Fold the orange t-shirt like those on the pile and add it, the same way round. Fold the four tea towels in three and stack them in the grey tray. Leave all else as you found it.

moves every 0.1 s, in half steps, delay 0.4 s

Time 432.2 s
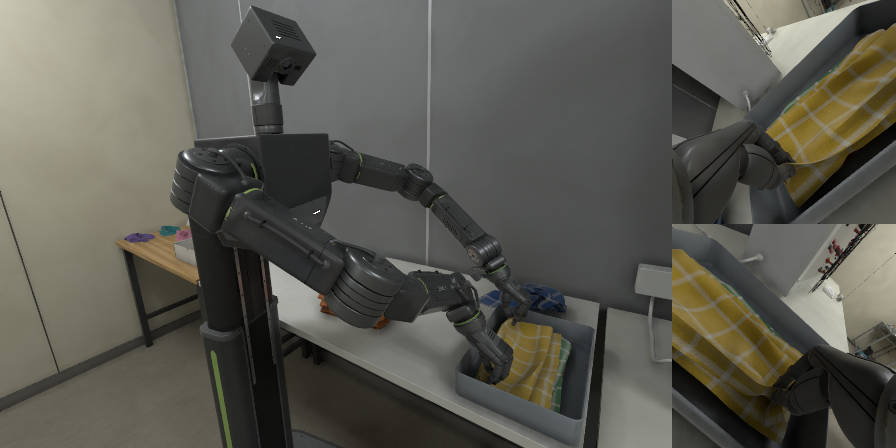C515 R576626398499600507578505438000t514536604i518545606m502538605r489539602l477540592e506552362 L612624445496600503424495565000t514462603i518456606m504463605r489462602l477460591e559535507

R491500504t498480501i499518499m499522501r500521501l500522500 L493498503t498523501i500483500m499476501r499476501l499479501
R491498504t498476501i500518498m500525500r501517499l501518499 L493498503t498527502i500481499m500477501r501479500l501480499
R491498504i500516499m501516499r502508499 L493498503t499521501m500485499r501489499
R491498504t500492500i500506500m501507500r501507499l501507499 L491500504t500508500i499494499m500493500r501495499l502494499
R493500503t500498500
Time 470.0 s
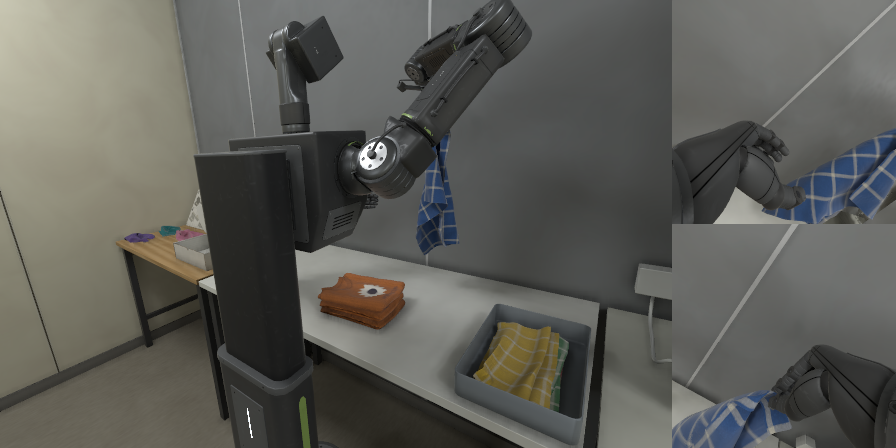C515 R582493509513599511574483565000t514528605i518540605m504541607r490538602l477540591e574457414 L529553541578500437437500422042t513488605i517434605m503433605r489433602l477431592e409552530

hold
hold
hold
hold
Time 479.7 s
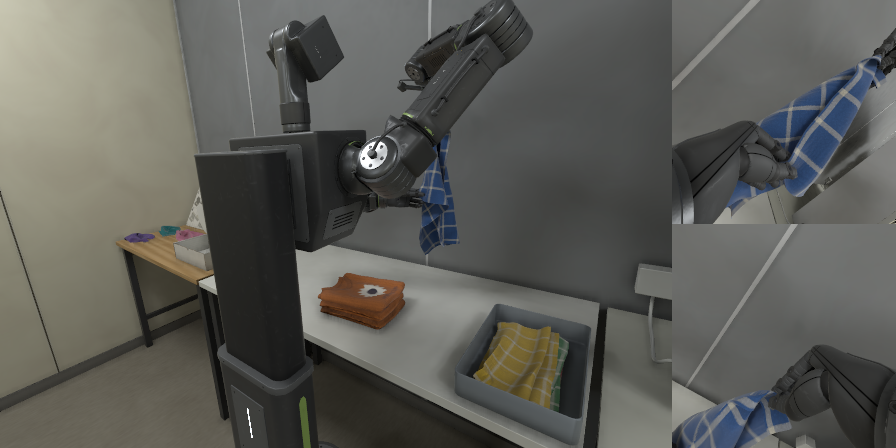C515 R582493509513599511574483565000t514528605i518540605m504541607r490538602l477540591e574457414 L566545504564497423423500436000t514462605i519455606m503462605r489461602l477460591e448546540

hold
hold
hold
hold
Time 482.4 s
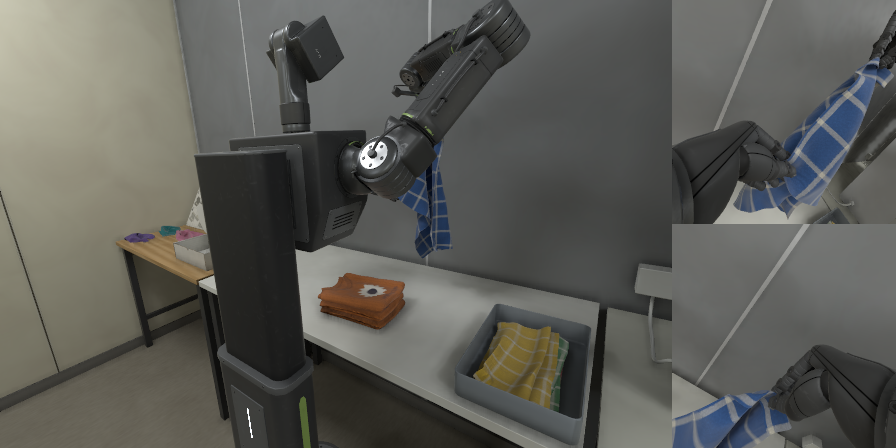C515 R577497511511599511573485567000t514528605i518540605m504541607r490538602l477540591e574457416 L549544520562537430425501434000t514462605i519455606m503462605r489461602l477460592e435502547

R483510501499498503500 L465470540528498523500
R485510500e494496507 L469472534524498520500
R487508499499498503500 L472474530522498519500e494440468
R487508501 L471472533524498520500e484458474
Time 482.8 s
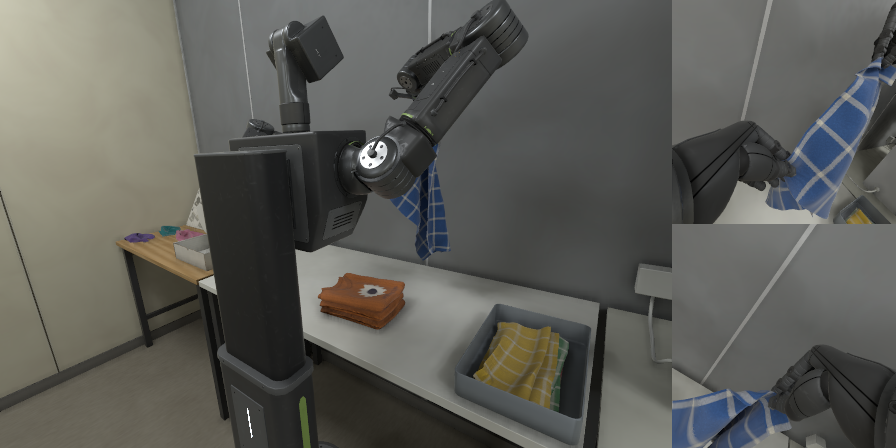C515 R574499511509599511572486567000t514528605i518540605m504541607r490538602l477540591e574457417 L541540528557554438426502433000t514461605i519455606m503462605r489461602l477460592e431485542

R485510500501498502500 L468466536527496521500e474476481
R483512501 L468462541530494524500e468488488
R483512501499498503500 L470460540530494524500e468498492
R483512501499498503500 L471458537530496524500e473500494
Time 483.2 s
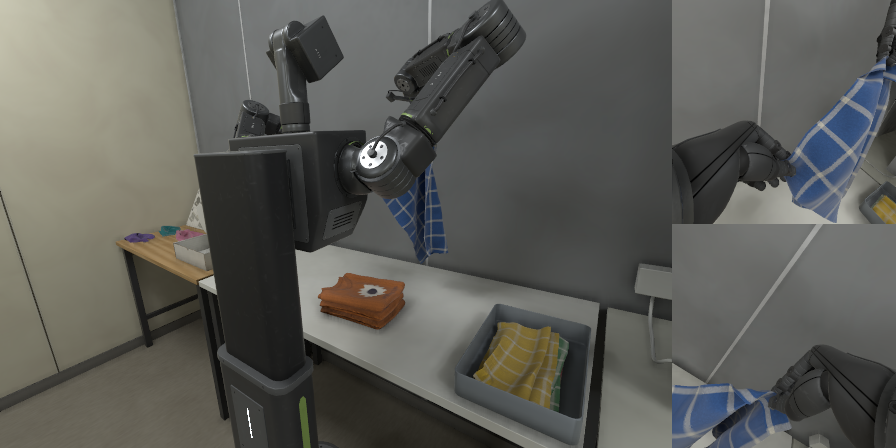C515 R572501512508599511572487568000t514528605i518540605m504541607r490538602l477540591e573457418 L537537533552566445426502433000t514461605i519455606m503462605r489461602l477460592e430476538

R484512503 L473458534529498522500e479502496
R484512503499498503500 L477456532529498522500e485500496
R483510501 L478456529528498523500e492500497
R485510500500498504500 L481458526528498523500e497500499
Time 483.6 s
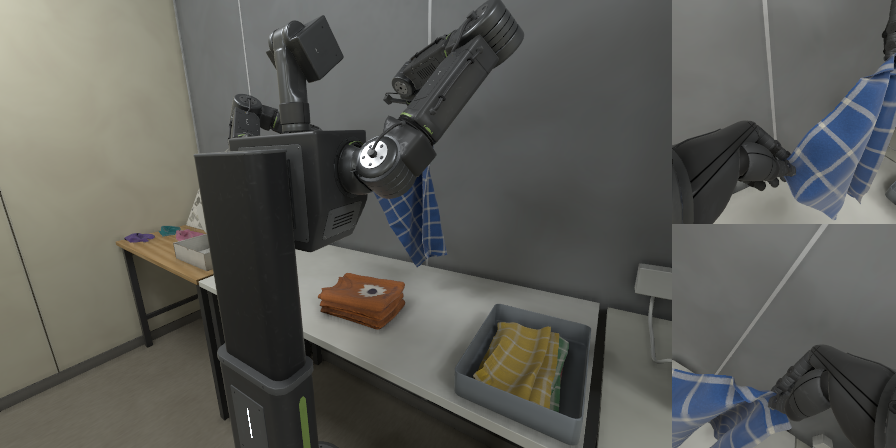C515 R569503512507599511571488569000t514528605i518540605m504541607r490538602l477540591e573457419 L531531541542581459427504432000t514461605i519454607m503462605r489461602l477460592e424472534

R485510500 L483458525527498521500e502498499
R485510500 L486458522526498519500e504498500
R487510501501498502500 L487458521524498520500e507500501
R487508501 L488460518523498518500e512500503
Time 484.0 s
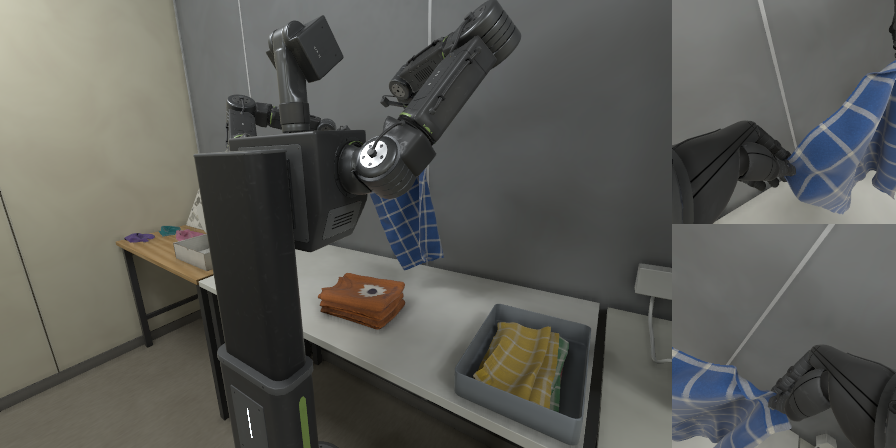C515 R567505513506599510571489570000t514528605i518540605m504541607r490538602l477540591e573457420 L526525547532591473427505431000t514460605i519454607m503462605r489461602l477460592e422472534

R487508501 L491464515521498517500e515500504
R488508499501498502500 L492466512520498515500e514498502
R488508499 L494466511520498515500t502471484e518494501
R490506498499498503500 L495468509517498514500
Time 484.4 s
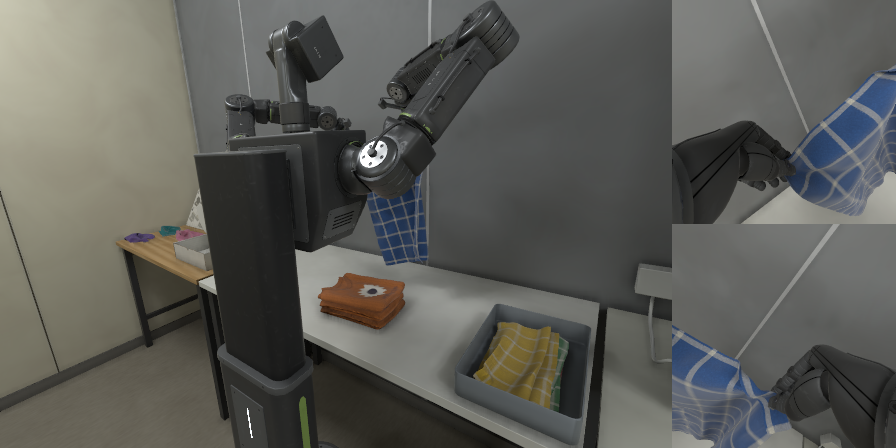C515 R565507514504599510571490570000t514528605i518540605m504541607r490538602l477540591e572457421 L524519551523596485428507431000t514460605i519454607m503463605r489461602l477460592e422472534

R491504500 L497472508516498512500
R491504500 L498476505514498511500
R493504499 L497480503512498508500m501507496
R495502498 L498486501
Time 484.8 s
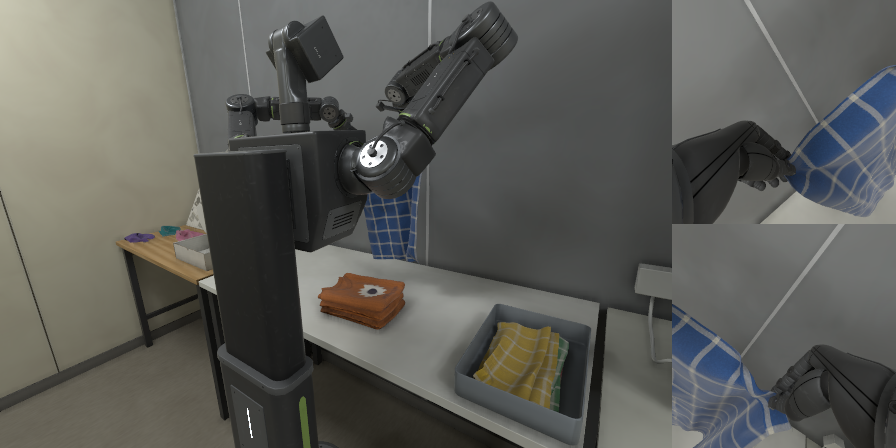C515 R563508514503599510570490571000t514528605i518540605m504541607r490538602l477540591e572457422 L522513554513599498428508431000t514460605i519454607m503463605r489461602l477460592e424471534

L498492501503500503500
L499496498
L499498498501500502500
hold
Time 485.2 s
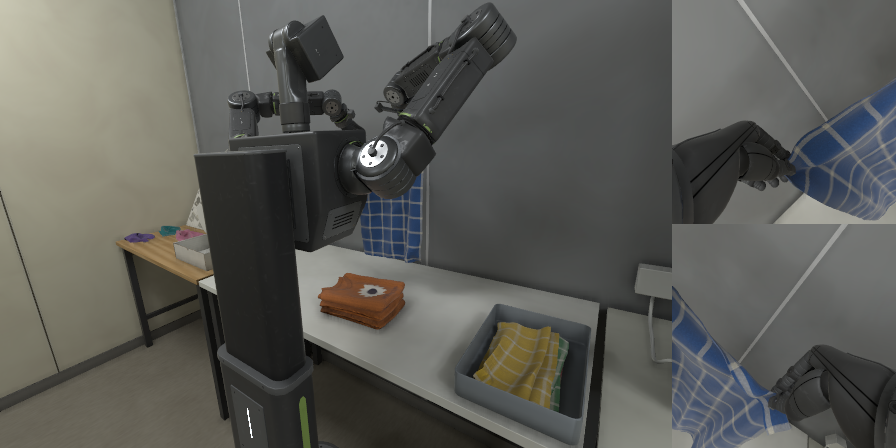C515 R562509514503599510570491571000t514528605i518540605m504541607r490538602l477540591e572457423 L522510556508600504428509431000t515460604i519454607m503463605r489461602l477460592e426469533

hold
hold
hold
Li496522490
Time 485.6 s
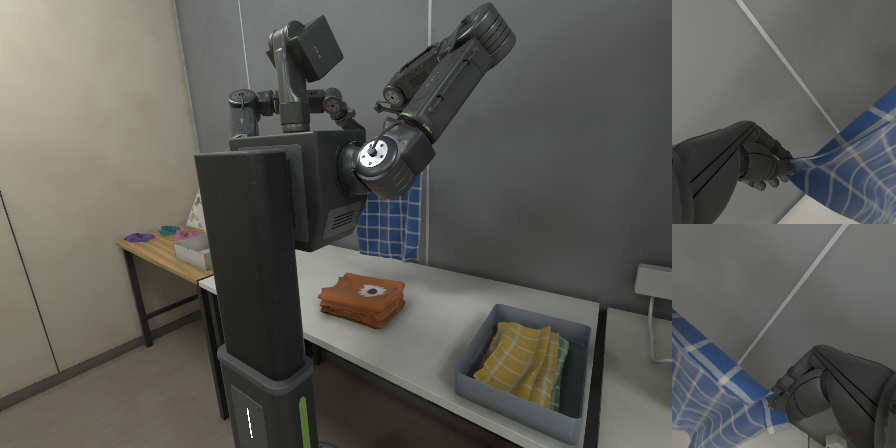C515 R561509514503599510570491571000t514528605i518540605m504541607r490538602l477540591e572457423 L522509556506600506428509431000t515460604i519454607m503463605r489461602l477460592e426469532

hold
hold
hold
hold
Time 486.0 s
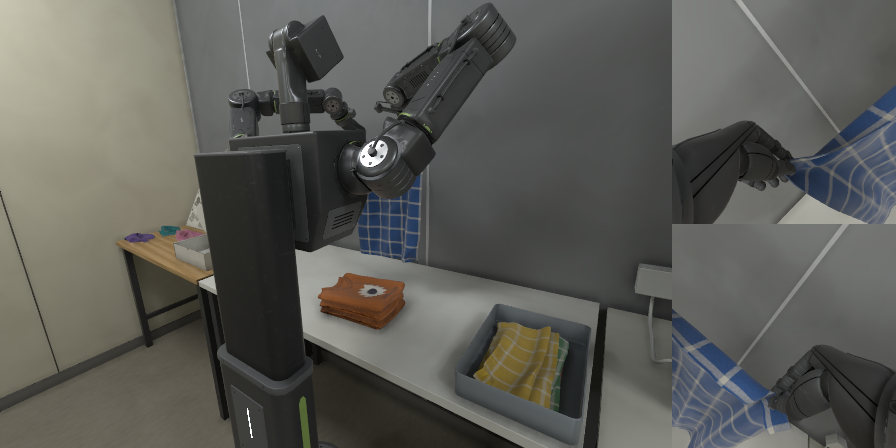C515 R561509514503599510570491571000t514528605i518540605m504541607r490538602l477540591e572457423 L522509556506600506428509431000t515460604i519454607m503463605r489461602l477460592e426469532

hold
hold
hold
hold
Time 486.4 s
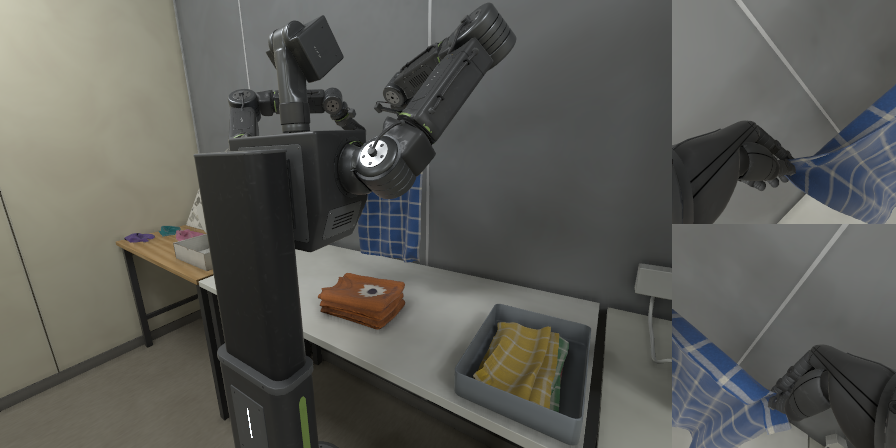C515 R561509514503599510570491571000t514528605i518540605m504541607r490538602l477540591e572457423 L522509556506600506428509431000t515460604i519454607m503463604r489461602l477460592e426469532

B500500496
B499501490
B499502481
B498503474
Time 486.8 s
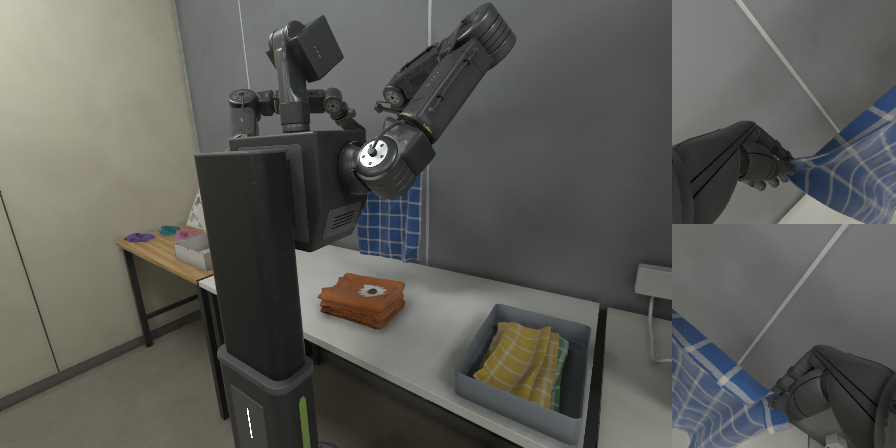C515 R561509514503599510570491571000t514528605i518540605m504541607r490538602l477540591e572457423 L522509556506600506428509431000t515460604i519454607m503463604r489461602l477460592e426469532

B498504466
B497504459
B496505452
B496505446
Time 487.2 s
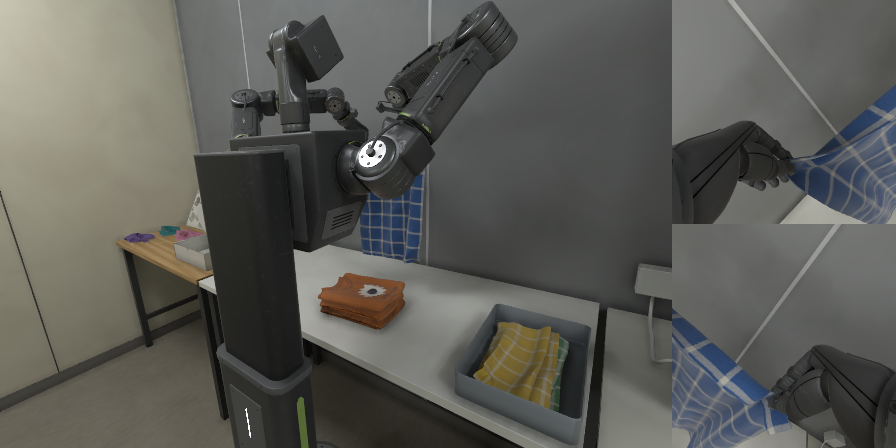C515 R564509511503599510572491568000t514528605i518540605m504541607r490538602l477540591e571457418 L526509554506600506425509434000t515460604i519454607m503463605r489461602l477460592e431469535

B496506440
B496507434
B495508429
B495508425
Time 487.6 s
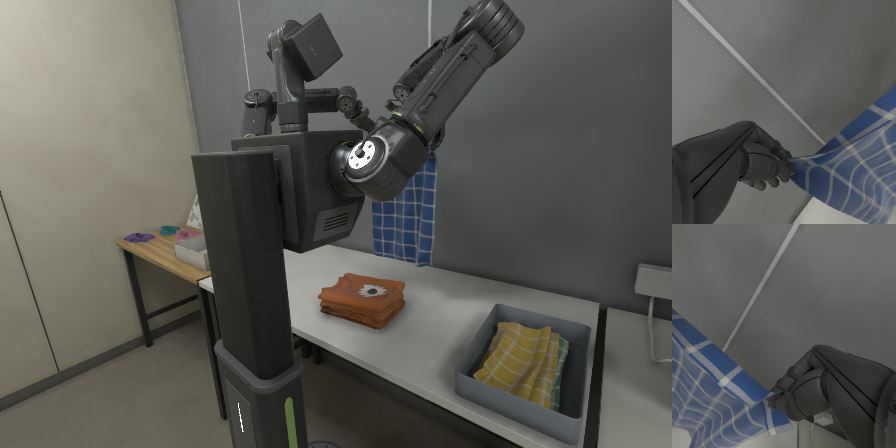C515 R572509499504599509580491559000t514528605i518540605m504541607r490538602l477540591e567457404 L540509547507600505418509444000t514460604i519454607m503463605r489461602l477460592e443469539

B495508422
B495509418
B494509416
B494509414
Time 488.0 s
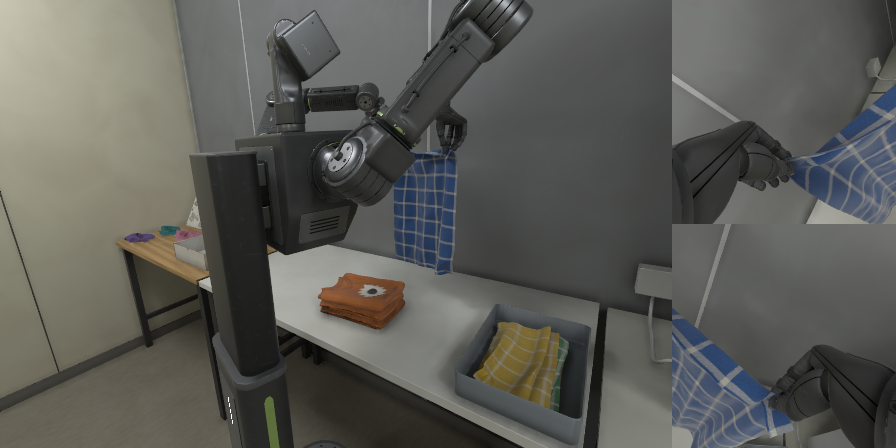C515 R580509481506599508589491544000t514528605i518540605m504541607r490538602l477540591e560457391 L556509534508600504409509459000t514459604i520454607m503463605r489461602l477460592e458469542

B494509414
B495509413
B495509414
B495509415
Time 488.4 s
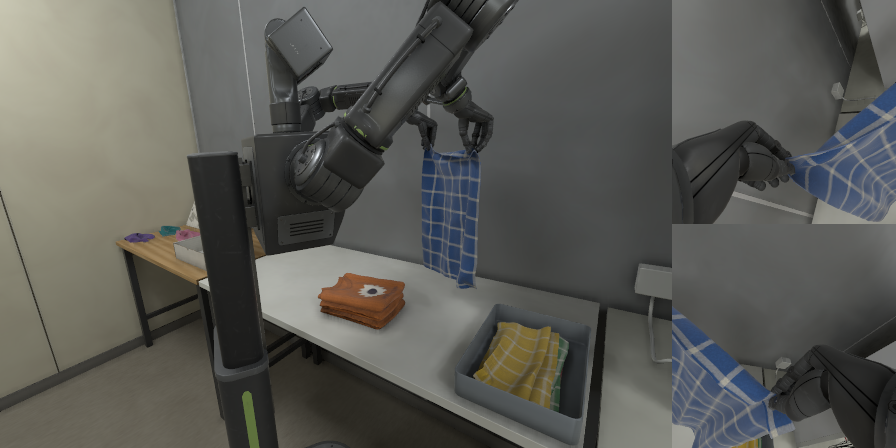C515 R586509454507599507597491522000t513528605i518540605m504541607r490538602l477540591e545457371 L575509511508600502402508481000t514459604i520454607m503463605r489461602l477460592e482469542

B494509417
B494508419
B495508423
B495508427
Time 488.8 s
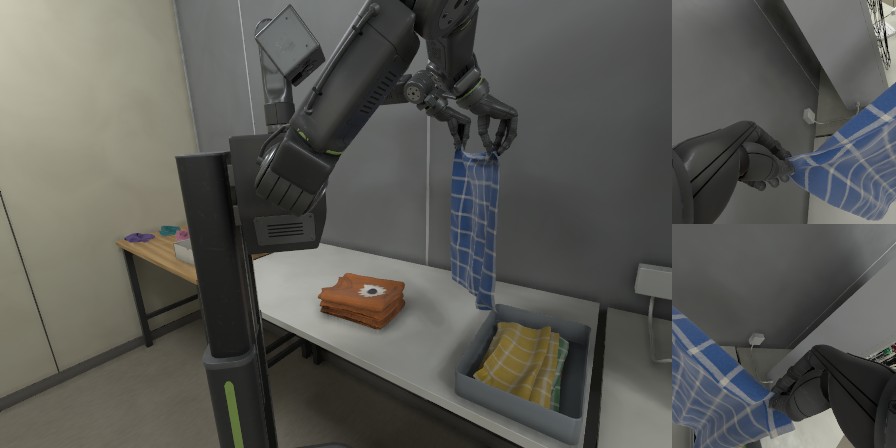C515 R585509421509599505599491494000t513528605i518540605m504541607r490538602l477540591e520457352 L590509479508600500401508509000t514459604i520454607m503463605r489461602l477460592e512469534

B495507432
B496506437
B497506443
B497506449
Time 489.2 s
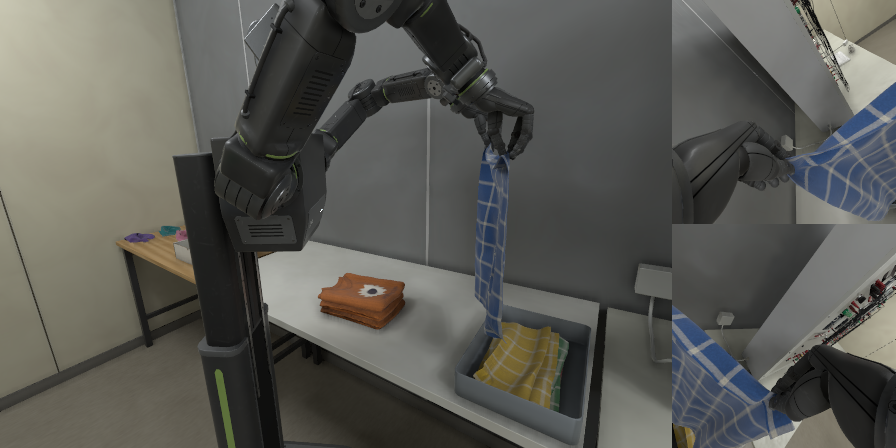C515 R578509398510599503596491474000t513528605i518540605m504541607r490538602l477540591e503457344 L595509453508600498405509530000t514459604i520454607m503463605r489461602l477460592e528469525

B497505456
B497504463
B497503470
B498502477
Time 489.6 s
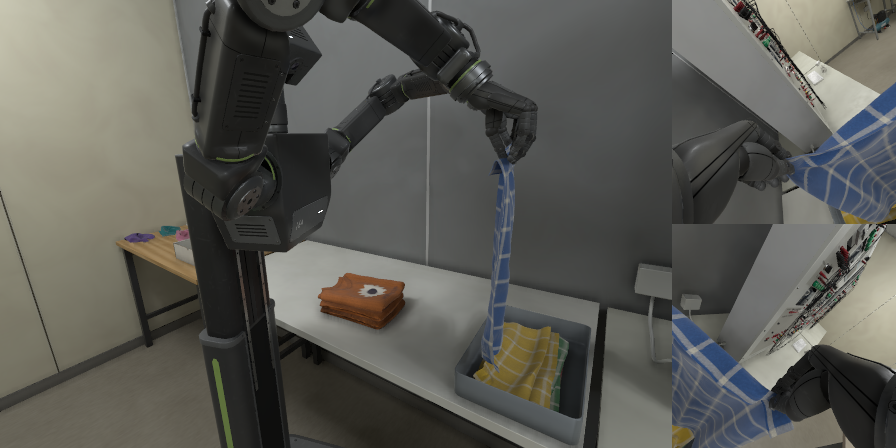C515 R566509377510599501589491454000t513528605i518540605m504541607r490538602l477540591e480457340 L595509428508600496413508548000t514459604i520454607m503463605r489461602l477460592e545469511

B499501485
hold
hold
hold
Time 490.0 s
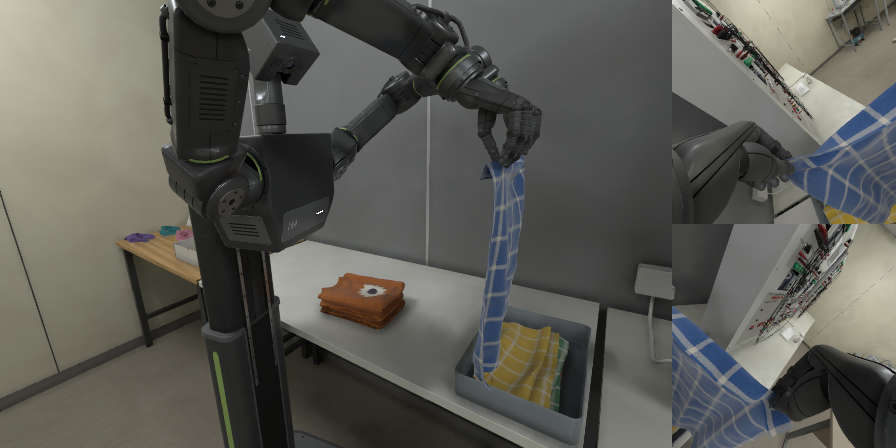C515 R559509368510599500583491445000t513528605i518540605m504541607r490538602l477540591e470457340 L592509415507600495418509557000t514459604i520454607m503463605r489461602l477460592e551469504

hold
hold
hold
hold
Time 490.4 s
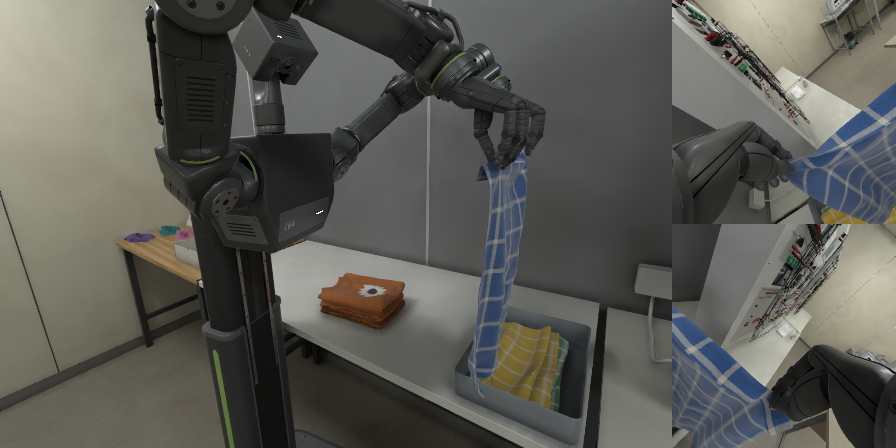C515 R558509366510599499582491444000t513528605i518540605m504541607r490538602l477540591e469457339 L592509413507600495419509559000t514459604i520455607m503463605r489461602l477460592e551469503

hold
hold
hold
hold
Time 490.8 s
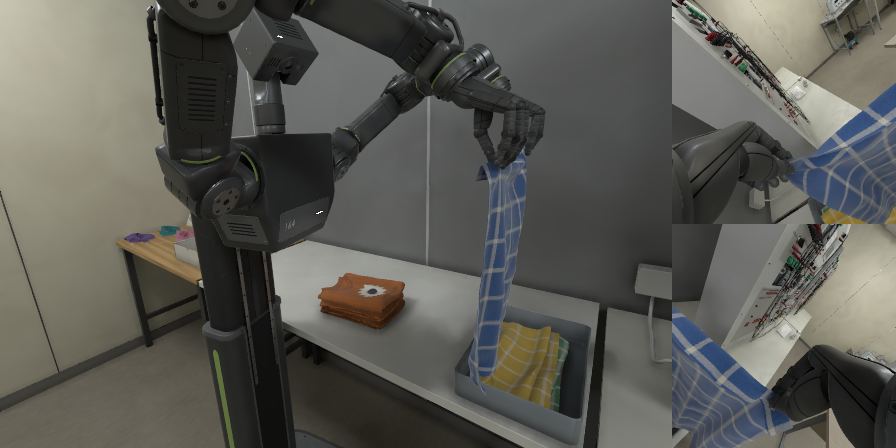C515 R558509367510599499582491444000t513528605i518540605m504541607r490538602l477540591e469457340 L592509413507600495419509559000t514459604i520455607m503463605r489461602l477460592e551469503

hold
hold
hold
hold
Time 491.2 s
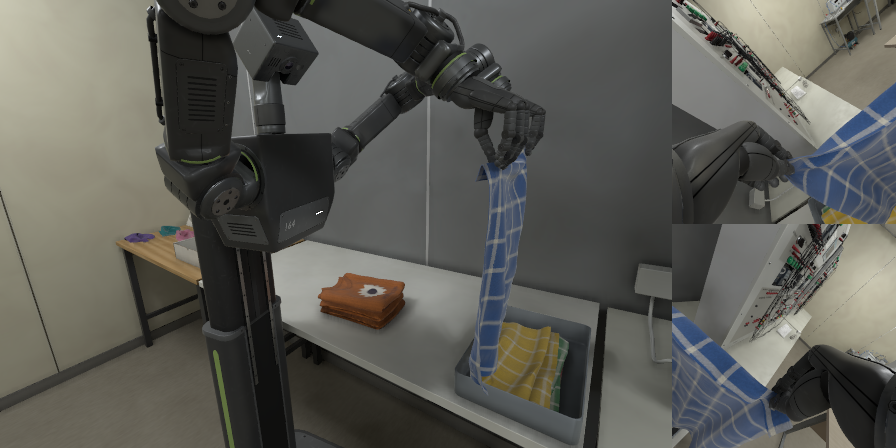C515 R558509366510599499582491444000t513528605i518540605m504541607r490538602l477540591e469457340 L592509413507600495419509559000t514459604i520455607m503463605r489461602l477460592e551469503

R504500505 L506500504
R512502508500502500500 L514500507500502500500
R521502513 L523500512
R527504516 L531500515
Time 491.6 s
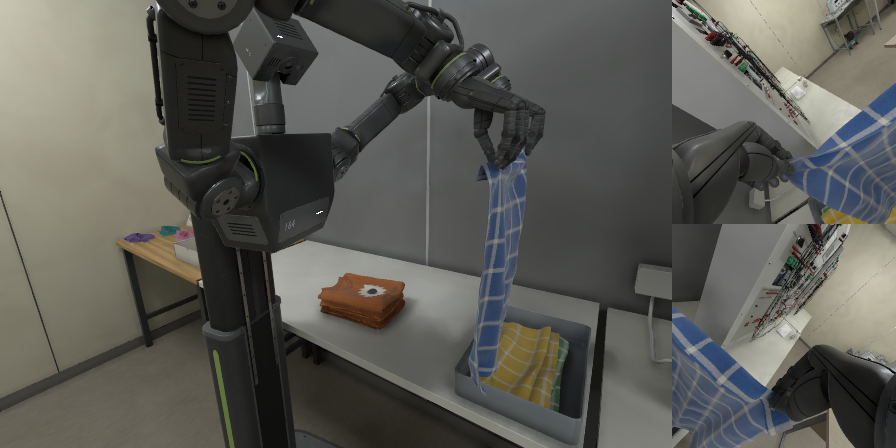C515 R558509366510599499582491444000t513528605i518540605m504541607r490538602l477540591e469457340 L592509413507600495419509559000t514459604i520455607m503463605r489461602l477460592e551469503

R533504520500502500500 L539500518500502500500
R538504520 L542502521
R541504523 L547502521500504500500
R544506524499502498500 L549502522
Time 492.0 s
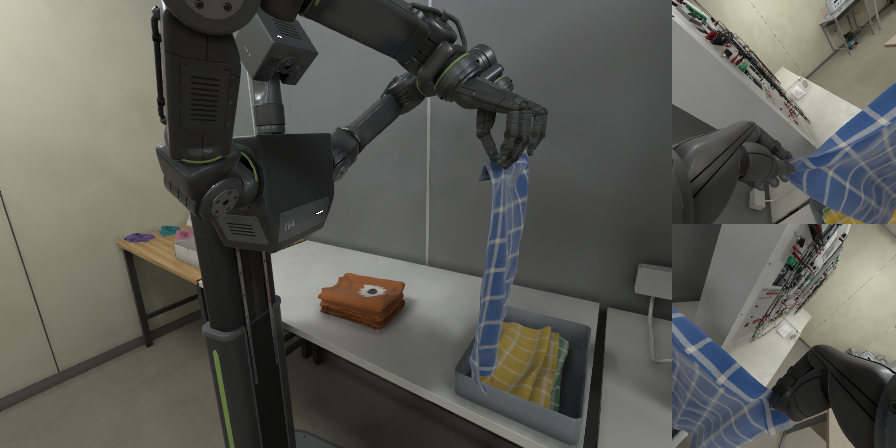C515 R559509367510599499582491443000t513528605i518540605m504541607r490538602l477540591e471457341 L594509414507600495420508559000t514459604i520455607m503463605r489461602l477460592e552470503

R544506526499504498500 L552502523499504498500
R546508525 L554502524
R547506527e548510538 L554502524e510514498
R549508526502502499500e548512538 L554502524500502500500e511512495
